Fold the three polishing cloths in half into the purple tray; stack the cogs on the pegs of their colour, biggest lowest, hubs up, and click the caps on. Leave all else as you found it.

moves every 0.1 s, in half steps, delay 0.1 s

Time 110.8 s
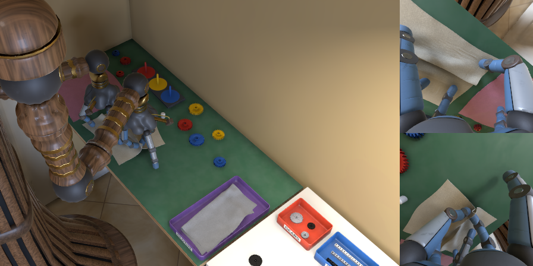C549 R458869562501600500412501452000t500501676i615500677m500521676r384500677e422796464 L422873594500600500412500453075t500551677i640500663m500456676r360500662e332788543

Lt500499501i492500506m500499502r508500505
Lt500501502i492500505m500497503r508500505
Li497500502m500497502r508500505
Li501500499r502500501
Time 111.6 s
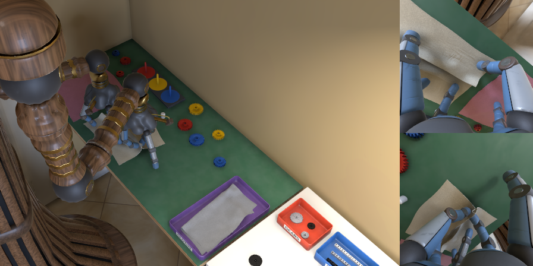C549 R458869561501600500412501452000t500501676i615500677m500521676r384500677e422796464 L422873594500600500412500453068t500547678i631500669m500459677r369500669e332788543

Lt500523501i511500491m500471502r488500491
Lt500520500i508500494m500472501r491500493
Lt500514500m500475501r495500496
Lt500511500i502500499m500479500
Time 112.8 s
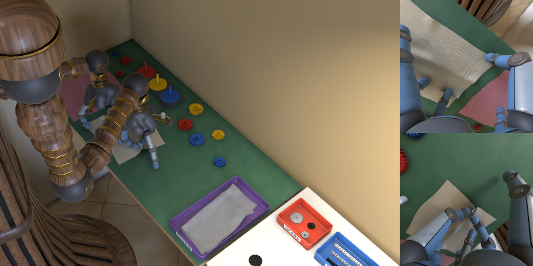C549 R458869562501600500412501452000t500501676i615500677m500521676r384500677e422796464 L422873594500600500412500453119t500572679i643500660m500433678r357500660e332788543

L499500497t500492500i492500506m500505501r508500506
L499498497i492500505m500501501r508500505
L497498496i492500505m500499501r508500505
L495500496t500498500m500500501
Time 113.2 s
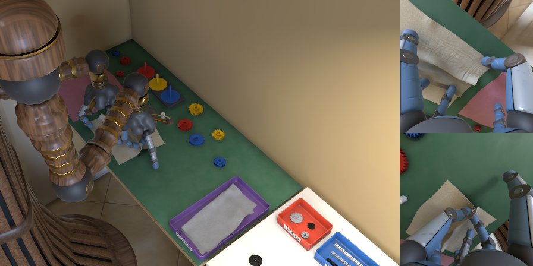C549 R458869562501600500412501452000t500501676i615500677m500521676r384500677e422796464 L422873594500600500412500453092t500560678i633500667m500449677r367500668e332788543

L495500493i501500499m500500501r499500499
L495500493i506500496m500500501r494500496
L494500495t500500501i508500495r491500494
L494502495i508500495r491500494
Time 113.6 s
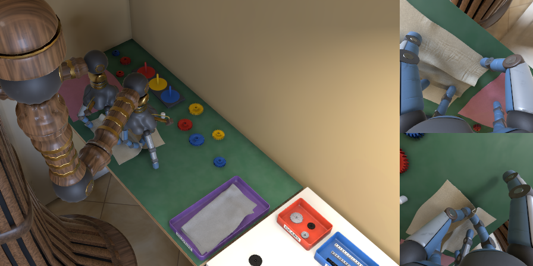C549 R458869562501600500412501452000t500501676i615500677m500521676r384500677e422796464 L421873593500600500412500453091t500557678i630500669m499447678r371500670e331788543

L493502492i507500495r493500495
L493502492i506500496r494500496
L493502492i505500496r496500497
L493502492t500501500r497500498
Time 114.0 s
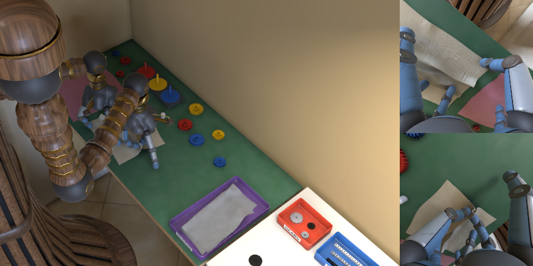C549 R458869562501600500412501452000t500501676i615500677m500521676r384500677e422796464 L420873593501600500412501453090t500555678i639500663m499446679r361500663e330787542

L494502495i502500498r498500498
hold
Li506500495r499500499
hold
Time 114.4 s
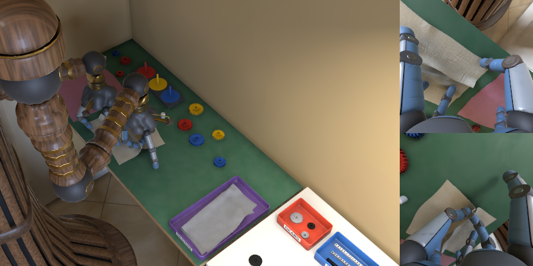C549 R458869562501600500412501452000t500501676i615500677m500521676r384500677e422796464 L420873592501600500412501453090t500555678i639500664m500446679r358500661e329787542

Li504500496r499500499
hold
hold
hold
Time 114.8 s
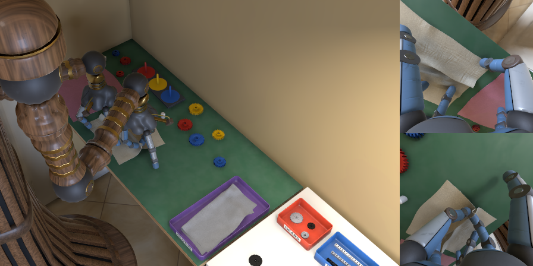C549 R458869562501600500412501452000t500501676i615500677m500521676r384500677e422796464 L420873592501600500412501453090t500555678i641500662m500446679r357500660e329787542

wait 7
Lr499500500
hold
hold
hold
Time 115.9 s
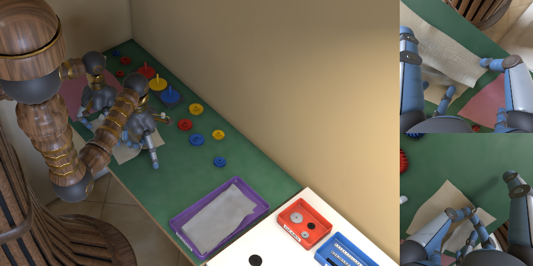C549 R458869562501600500412501452000t500501676i615500677m500521676r384500677e422796464 L420873592501600500412501453090t500555678i639500663m500446679r355500659e329787542

hold
Lr500500499
hold
Lr500500499
Lr499500500
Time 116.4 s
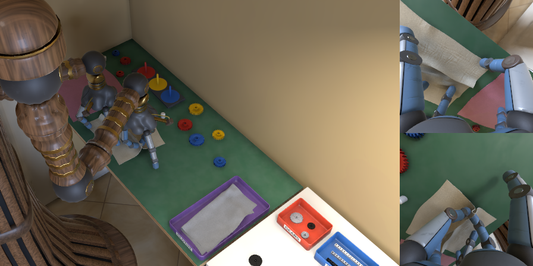C549 R458869562501600500412501452000t500501676i615500677m500521676r384500677e422796464 L420873592501600500412501453090t500555678i639500663m500446679r356500659e329787542

hold
hold
hold
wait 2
Lr500500499
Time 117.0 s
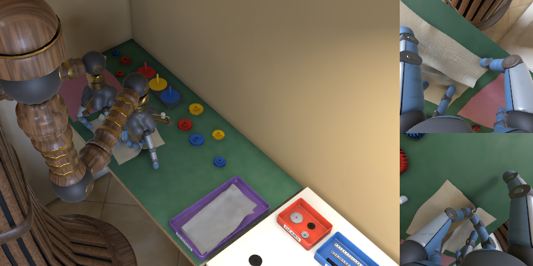C549 R458869562501600500412501452000t500501676i615500677m500521676r384500677e422796464 L420873592501600500412501453090t500555678i639500663m500446679r356500659e329787542

hold
Lr500500499
Lr499500500
hold
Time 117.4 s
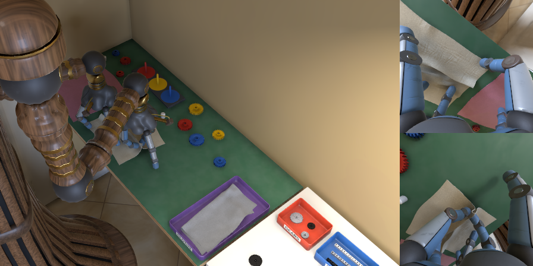C549 R458869562501600500412501452000t500501676i615500677m500521676r384500677e422796464 L420873592501600500412501453090t500555678i639500663m500446679r356500659e329787542

hold
hold
hold
Lr499500499
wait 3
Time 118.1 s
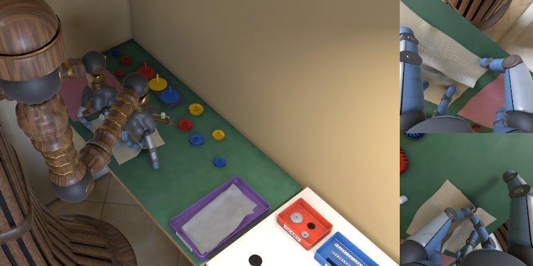C549 R458869562501600500412501452000t500501676i615500677m500521676r384500677e422796464 L420873592501600500412501453090t500555678i639500663m500446679r356500660e329787542

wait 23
L497498496i503500497
L497492496m500501500r497500498
L498486499i507500494m500499500r497500497
L500482500t500498500m500503500
L502480501t500492500m500508500
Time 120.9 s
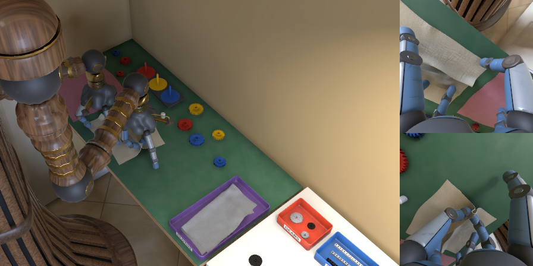C549 R458869562501600500412501452000t500501676i615500677m500521676r384500677e422796464 L420871592500600500412500453090t500556678i640500663m500446679r355500658e329787542

L504480502t500489500m500512500
L505482503t500489500m500512500
L507482503500502500500t500489500m500511500
L507484503t500490500m500505500
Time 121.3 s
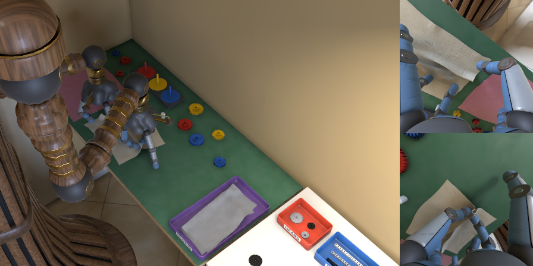C549 R458869562501600500412501452000t500501676i615500677m500521676r384500677e422796464 L421867593500600500412500453066t500544678i645500659m500459679r354500657e330787542

L506486505499502502500t500496500m500504500
L510490507501504503500t500501500
L514494509502504501500t500498499i500500499m500507498r502500502
L514496509500504500500t500498500i501500499m500501500r500500501
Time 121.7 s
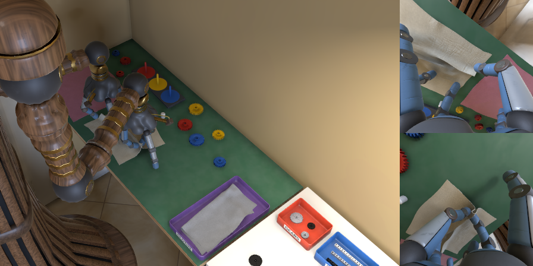C549 R458869562501600500412501452000t500501676i615500677m500521676r384500677e422796464 L423864595499600500411499455055t500539678i645500659m500464679r354500657e332788544

L513498511t500497499i501500499m500504498r501500501
L513500511500504500500t500494498i499500500m500509496r504500504
L513500511t500500501i504500496m500498501r499500499
L509502509501502498500r498500498
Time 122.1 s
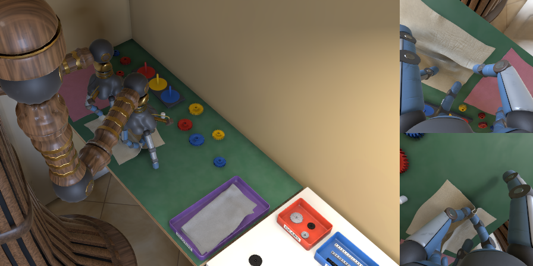C549 R458869562501600500412501452000t500501676i615500677m500521676r384500677e422796464 L426864598499600500409499458042t500533677i640500662m500471676r357500660e336790546

L508506506501502498500i508500493r497500497
L505510503500502500500i505500496
L504514502i504500496
L500516500i501500499
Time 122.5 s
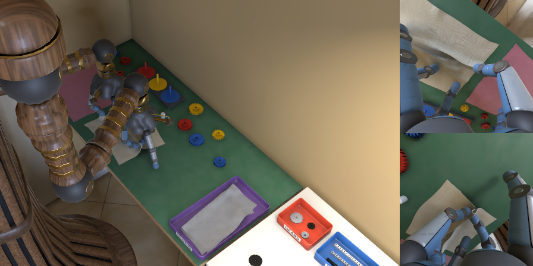C549 R458869562501600500412501452000t500501676i615500677m500521676r384500677e422796464 L428866599500600500409499459051t500536679i645500658m500465679r354500658e338791547

L498516499
L499516497
L499514497
L499510497
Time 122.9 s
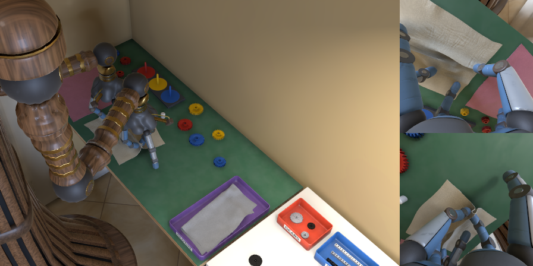C549 R458869562501600500412501452000t500501676i615500677m500521676r384500677e422796464 L428870599500600499409499459051t500536679i646500657m500465679r354500657e339791548

L499506497
hold
hold
hold
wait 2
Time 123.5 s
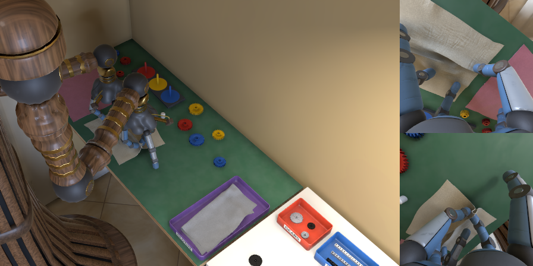C549 R458869562501600500412501452000t500501676i615500677m500521676r384500677e422796464 L428872599500600500409500459051t500536679i646500657m500465679r354500657e339791548

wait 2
L498502499
hold
L501502498
L501502498
L499504497
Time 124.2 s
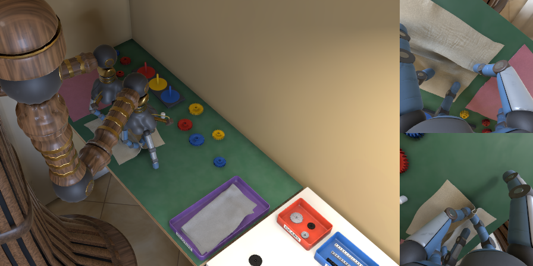C549 R458869562501600500412501452000t500501676i615500677m500521676r384500677e422796464 L428872600500600500409500459051t500536679i646500657m500465679r354500657e339791548

L499504497
L499504497
Lm500499500
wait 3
Lm500499501
hold
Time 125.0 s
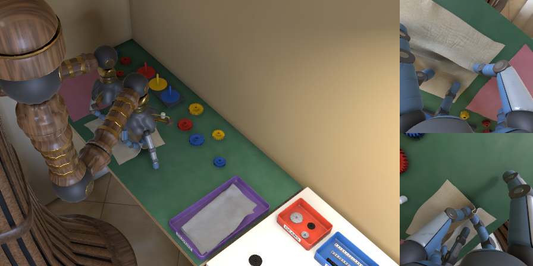C549 R458869561501600500412501452000t500501676i615500677m500521676r384500677e422796464 L428873600499600500409499459051t500536679i646500657m500465678r354500657e339791548

Lm500498501
Lt500499500
hold
hold
Lm501498501
L499504497
hold
hold
hold
hold
hold
hold
Lm501497502
hold
hold
hold
hold
hold
hold
hold
Lt500499499m501496501
hold
hold
hold
hold
Lm501496502
Lt500499500
hold
hold
hold
Lt500500501
L499504497
Lm501496502
Lm501496502
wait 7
L499506497t500494500m500504501
Lm500505500
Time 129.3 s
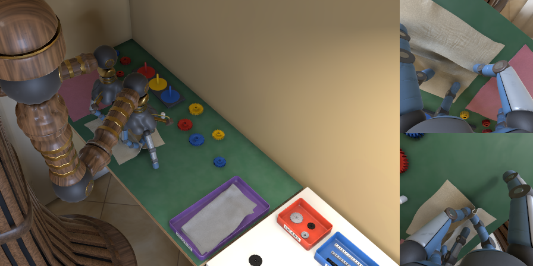C549 R458869561501600500412501452000t500501676i615500677m500521676r384500677e422796464 L428873600500600500409500459051t500535679i646500657m500464679r354500657e339791548

L499508497t500499500m500505500
Lt500496498i499500501m500506498
Lt500491496i496500503m500513495r505500504
Lt500485494i493500506m500518492r507500506
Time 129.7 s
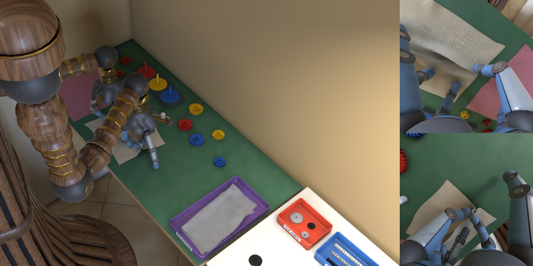C549 R458869561501600500412501452000t500501676i615500677m500521676r384500677e422796464 L428873600500600500409500459048t500534680i646500657m500466679r354500657e339791548

Lt500486494i492500506m500517492r508500506
Li492500506r508500506
Lt500496499i492500506m500505499r508500506
Li492500505r508500505
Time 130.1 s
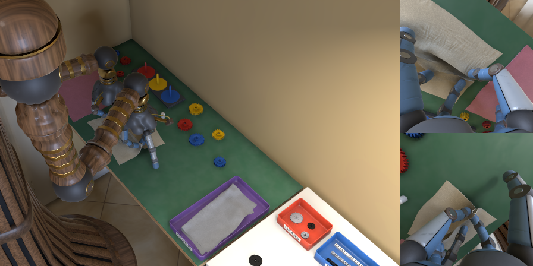C549 R458869562501600500412501452000t500501676i615500677m500521676r384500677e422796464 L428874600499600500409499459014t500519673i636500665m500485671r364500665e339791548

Li492500505r508500505
Lt500497500i492500505m500503500r508500505
Li492500505m500503499r508500505
Lt500497499i491500505m500503499r509500505
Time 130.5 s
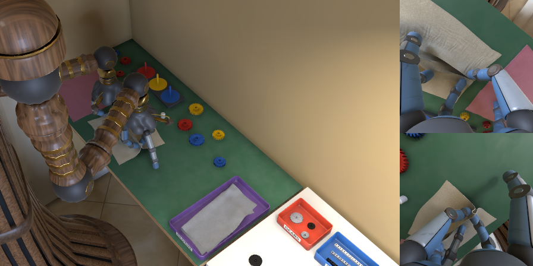C549 R458869562501600500412501452000t500501676i615500677m500521676r384500677e422796464 L428874599500600500409500459009t500516674i627500671m500488672r373500671e339791548

Lt500497499i492500504m500503499r509500504
L499500497i494500503r507500503
Lt500498500i495500502
L499500497m500502500
Lt500498500
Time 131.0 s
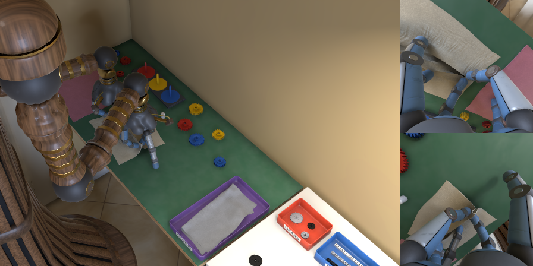C549 R458869562501600500412501452000t500501676i615500677m500521676r384500677e422796464 L428874599500600500409500459002t500513673i617500676m500491671r382500676e339791548

Lt500498500m500502500
Lt500497500m500502500
Lm500503499
Lt500497499
Lt500497499m500503499
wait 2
Lt500498499m500503499
Lt500497499
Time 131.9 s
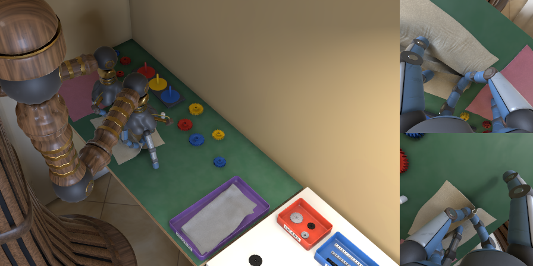C549 R458869562501600500412501452000t500501676i615500677m500521676r384500677e422796464 L428874599500600500409500459000t500509674i617500676m499494671r382500676e339791548

hold
Lm500504499
L498502499
Lt500496499m501505498
Lt500496498
L499504497
Lt500496498m500506497
hold
hold
Lt500495498m501507496
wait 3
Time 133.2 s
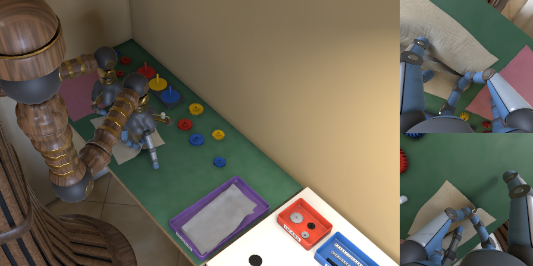C549 R458869561501600500412501452000t500501676i615500677m500521676r384500677e422796464 L428874599499600500409499459000t500508675i616500677m500494674r383500676e339791548

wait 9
L500504500
L500498500
L499492497t500495497
L497488496
L495484496
L493484492
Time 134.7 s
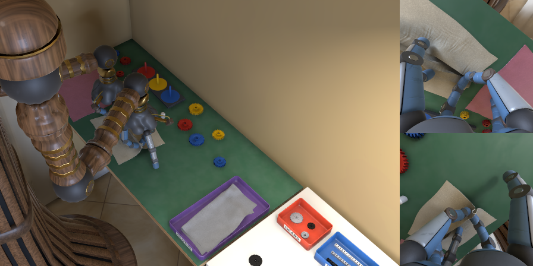C549 R458869562501600500412501452000t500501676i615500677m500521676r384500677e422796464 L428872599500600500409499459000t500508675i615500677m500494674r384500677e339791547

L491486491
L489488490
L490490489m500508495
L490492489t500504503i530500481m500493505r470500481
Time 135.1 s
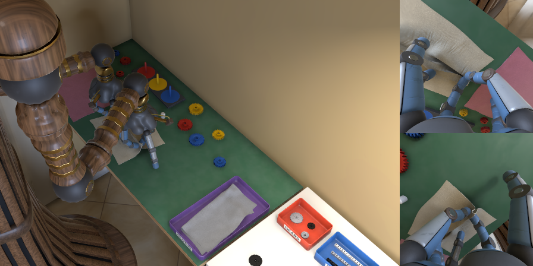C549 R458869561501600500412501452000t500501676i615500677m500521676r384500677e422796464 L426869598500600500409500459000t500508675i615500677m500494674r384500677e336790546

L493496492t500501503m500496505
Lt500500503
Lt500497501m500502502
Lt500496500m500504500
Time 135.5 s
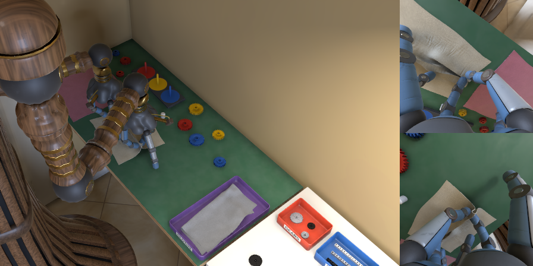C549 R458869561501600500412501452000t500501676i615500677m500521676r384500677e422796464 L425868597500600500409500459001t500510679i643500660m500489678r356500659e335790546

Lt500499499m500502499
Lt500494497i498500502m500509495r502500502
Lt500490495i492500506m500514492r507500506
Lt500496499m500505498
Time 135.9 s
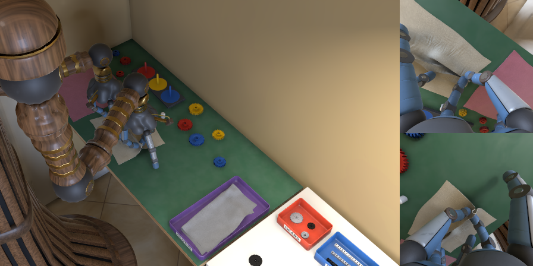C549 R458869562501600500412501452000t500501676i615500677m500521676r384500677e422796464 L425868597500600500409500459000t500508678i645500658m500491679r354500658e335790546

Li492500506r508500506
Lt500498498i493500505r506500504
Lt500497498r505500504
Li496500503r505500503
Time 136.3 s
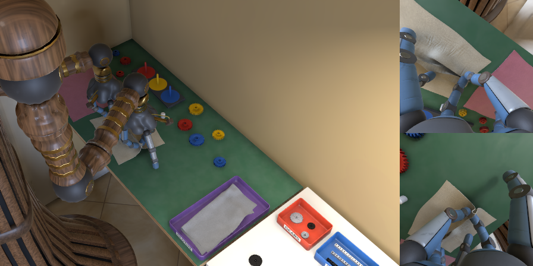C549 R458869562501600500412501452000t500501676i615500677m500521676r384500677e422796464 L425868597500600500409500459000t500507679i635500666m500491679r364500666e335790546

hold
Lt500497498m500504497r501500501
Lr500500499
L494498495t500500499i503500498m500501498r498500498
L489498490500498500500t500506500i509500494m500496500r492500494
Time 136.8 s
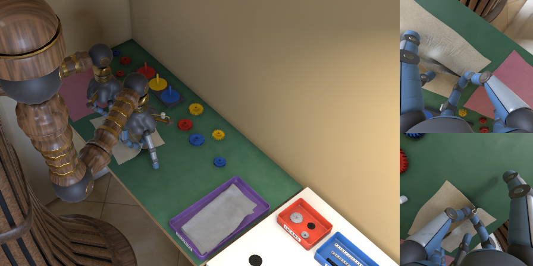C549 R458869562501600500412501452000t500501676i615500677m500521676r384500677e422796464 L425868597500600500409500459000t500507679i631500669m500491679r368500668e335790546

L485500489500496500500t500511501i513500490m500491500r489500492
L482500487501496498500t500510501i511500491m500491501r490500492
L479500483501494498500r493500494
L477500482500494500500i505500496
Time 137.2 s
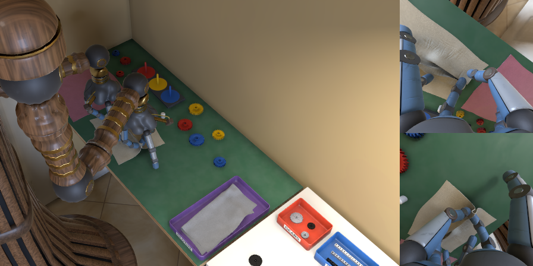C549 R458869562501600500412501452000t500501676i615500677m500521676r384500677e422796464 L422869595500600500410500457012t500517679i642500661m500485678r359500661e332788544

L479502483502496501500
L481504484502496501500t500499500i502500498
L485508489500496500500
L488512492m500501500
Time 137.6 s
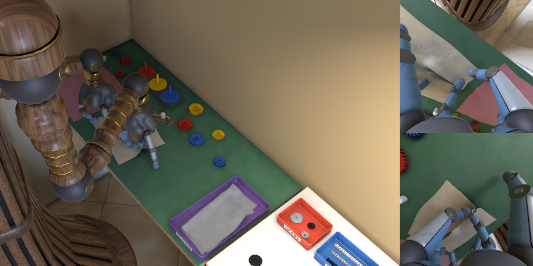C549 R458869561501600500412501452000t500501676i615500677m500521676r384500677e422796464 L417869591500600500412500453017t500519679i646500658m500482679r355500658e327786541

L492510494
L496508494
hold
L499500497
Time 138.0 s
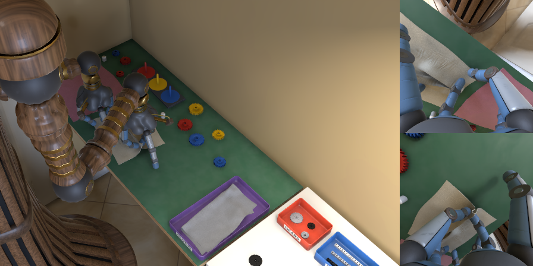C549 R458869562501600500412501452000t500501676i615500677m500521676r384500677e422796464 L416872590500600500412500453016t500518679i646500658m500482679r355500658e326785540

hold
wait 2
L498502499
hold
hold
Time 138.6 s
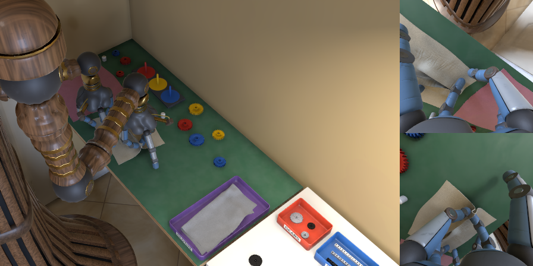C549 R458869562501600500412501452000t500501676i615500677m500521676r384500677e422796464 L415872590500600500412500453016t500518679i646500658m500483679r355500658e326785540

L501500498
L499502497
L499502497
hold
hold
L501502498
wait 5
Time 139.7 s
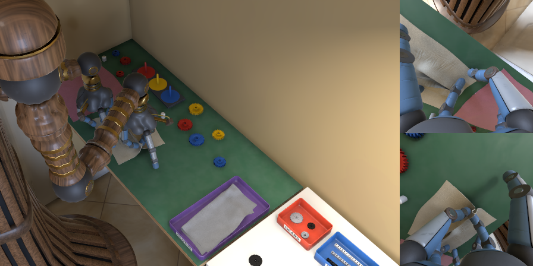C549 R458869561501600500412501452000t500501676i615500677m500521676r384500677e422796464 L416873590499600500412499453015t500518679i646500658m500483679r355500658e326785540

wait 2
L499504497t500501500
L495502496
L493502492t500501500
L489502490
L485502489
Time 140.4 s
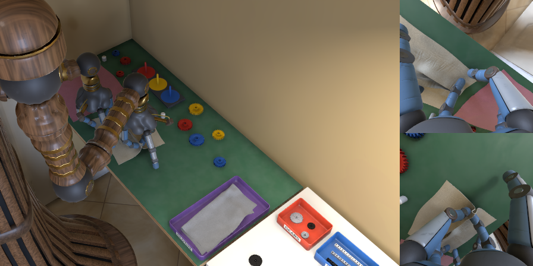C549 R458869562501600500412501452000t500501676i615500677m500521676r384500677e422796464 L415873590500600500412500453016t500517678i646500658m499482679r355500658e326785540

L485504486m501500499
L485504486
L484504488
L485502489m501501500
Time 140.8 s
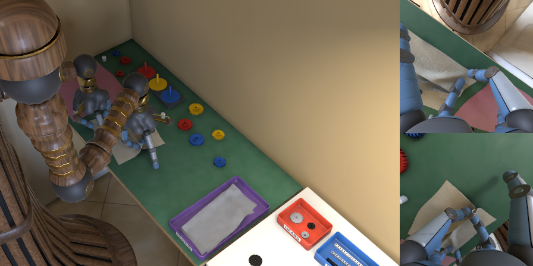C549 R458869561501600500412501452000t500501676i615500677m500521676r384500677e422796464 L412873588500600500412500453015t500516678i646500658m500482679r355500658e323784539

L485502489t500501501m500502499
L485504489t500498499i496500503m500507497r503500503
L485504489t500495497i492500506m500511494r507500506
L486502487i492500506m500509496r508500506
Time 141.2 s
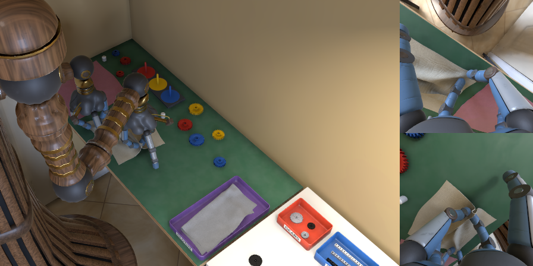C549 R458869562501600500412501452000t500501676i615500677m500521676r384500677e422796464 L410873586500600500412500452009t500514676i643500660m500485677r356500659e321782537

L488500488t500499500i492500506m500504498r508500506
L489502490i492500506r508500506
L488502492t500501501i492500505m500499501r508500505
L487502489t500503502i492500505m500498502r508500505
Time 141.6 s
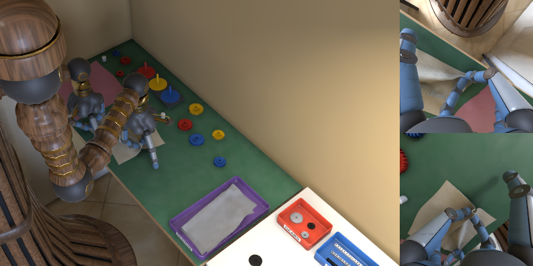C549 R458869562501600500412501452000t500501676i615500677m500521676r384500677e422796464 L408874584500600500412500453000t500510674i633500667m500490674r366500667e319781536

L487502489t500504503i492500505m500497502r508500505
L485502489t500505503i498500502m500497502r503500502
Lt500506503i517500488m501495503r483500488
L490506493m501496502r481500486
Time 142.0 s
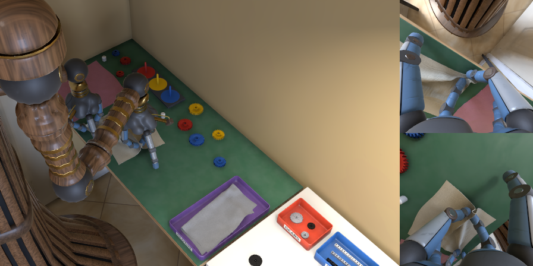C549 R458869562501600500412501452000t500501676i615500677m500521676r384500677e422796464 L406873583501600501412501453010t500514677i627500671m499485677r373500671e316779535

Li515500488m502496502r484500488
Lt500504502i507500494
Lm502497502
Lt500504502m503497502
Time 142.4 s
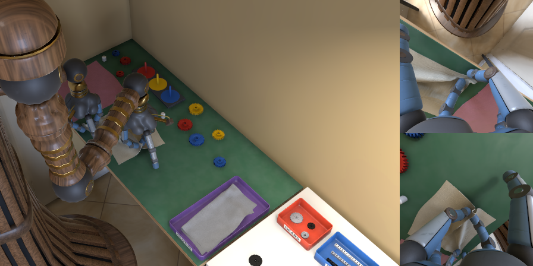C549 R458869561501600500412501452000t500501676i615500677m500521676r384500677e422796464 L406873583501600501412501452013t500516678i646500657m499483678r354500657e316779535

L495502496t500505502
L497496496t500507502m503494502
L500488500t500512501m503488502
L505480503t500513500m502482501
L511476505t500514499m500483499
